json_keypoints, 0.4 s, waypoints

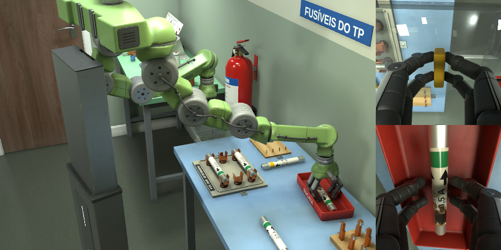R 603 -456 22, 9 -4 -100, -91 41 -10, 38, tips 18 -27 147, 18 27 146, -18 27 146, -18 -27 146. L 471 124 159, 0 0 -100, 26 97 0, 8, tips 18 13 145, 18 -11 145, -18 -11 145, -18 14 145. Base. Camera -505 -1355 1029, 45 76 -46, 85 -52 -3
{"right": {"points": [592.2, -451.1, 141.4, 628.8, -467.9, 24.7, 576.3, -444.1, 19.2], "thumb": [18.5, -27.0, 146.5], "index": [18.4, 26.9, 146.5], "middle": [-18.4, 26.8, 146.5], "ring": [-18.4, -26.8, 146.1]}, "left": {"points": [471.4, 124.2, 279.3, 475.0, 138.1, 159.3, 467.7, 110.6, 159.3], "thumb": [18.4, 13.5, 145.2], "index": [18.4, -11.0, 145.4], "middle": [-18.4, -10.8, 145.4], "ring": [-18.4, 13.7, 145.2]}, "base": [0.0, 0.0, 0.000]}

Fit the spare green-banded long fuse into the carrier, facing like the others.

{"right": {"points": [588.0, -452.5, 198.8, 624.7, -469.3, 82.1, 572.0, -445.3, 76.6], "thumb": [18.5, -27.3, 146.6], "index": [18.4, 27.4, 146.6], "middle": [-18.4, 27.4, 146.6], "ring": [-18.4, -27.2, 146.2]}, "left": {"points": [471.3, 124.1, 280.5, 473.8, 134.0, 160.5, 468.7, 114.6, 160.4], "thumb": [18.4, -26.8, 115.9], "index": [18.4, 40.0, 97.0], "middle": [-18.4, 40.0, 97.0], "ring": [-18.4, -38.2, 99.3]}}
